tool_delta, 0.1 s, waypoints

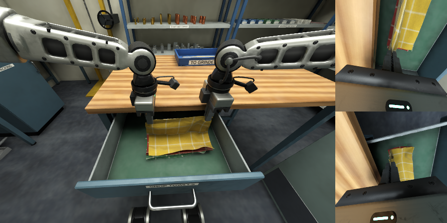R 147 293 286, 0 100 0, 7 0 -100, 3. L -63 295 273, -1 100 0, 3 0 -100, 3. Base. Head -3 43. Camera 1115, 0 68 73, 100 0 0

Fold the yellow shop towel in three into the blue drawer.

R499515510499500499500 L500515510499501500498 B500500500 E501500
